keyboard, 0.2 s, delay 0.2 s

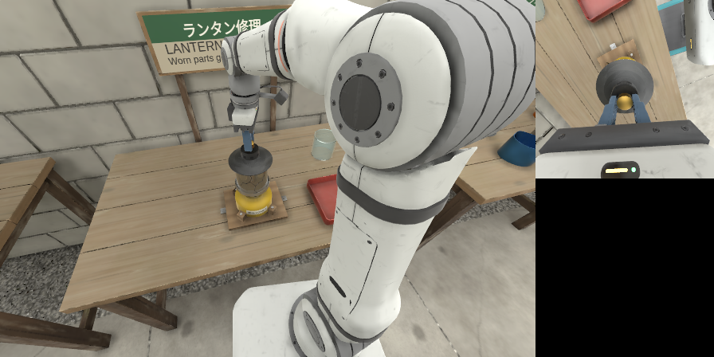R -52 371 472, 0 100 0, -11 0 -99, 27. Camera 676, 0 74 67, 100 0 0

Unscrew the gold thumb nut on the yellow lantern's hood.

> q24 x27
